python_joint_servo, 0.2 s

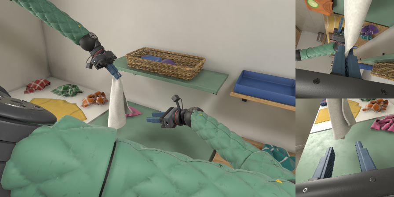R joints 57 57 -76 104 -37 43 -84, 725 -150 1017, 0 95 -31, 100 0 0, 40. L joints 127 34 -142 113 3 25 -92, 716 30 1182, 0 -77 -64, 100 0 -1, 3. Torso joints 798. Base. Camera -31 -546 1558, 77 43 -46, 50 -87 3
right.servo_j([0.999, 0.994, -1.321, 1.810, -0.651, 0.756, -1.474])
right.gripper.move(0.040)
left.servo_j([2.224, 0.585, -2.484, 1.974, 0.055, 0.441, -1.598])
left.gripper.move(0.003)
torso.move(0.798)
base.move(0.000, 0.000, 0.000)

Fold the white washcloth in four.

right.servo_j([0.995, 0.952, -1.316, 1.795, -0.651, 0.730, -1.463])
right.gripper.move(0.037)
left.servo_j([2.223, 0.585, -2.484, 1.973, 0.055, 0.442, -1.599])
left.gripper.move(0.000)
